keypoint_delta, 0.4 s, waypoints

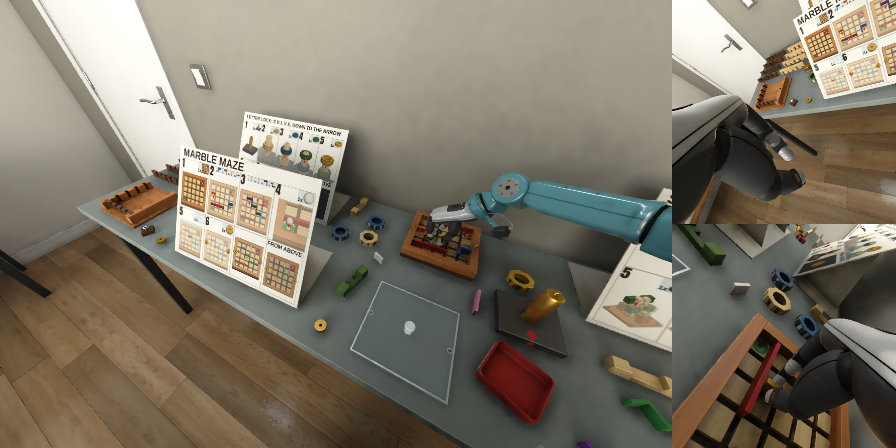R 282 458 454, -1 100 1, -85 -2 53, 0, tips 15 37 124, 16 54 125, 7 44 68. L -480 172 88, 0 100 0, 24 0 -97, 6, tips 15 -31 124, 16 -62 125, 6 -44 74. Base. Head -14 41. Camera 499, 0 66 75, 100 0 0

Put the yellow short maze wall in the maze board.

R500504500t501504499i500496499m500500500 L499499499501500497499500505t500501500i500500499m500500500 B500500500 E502500
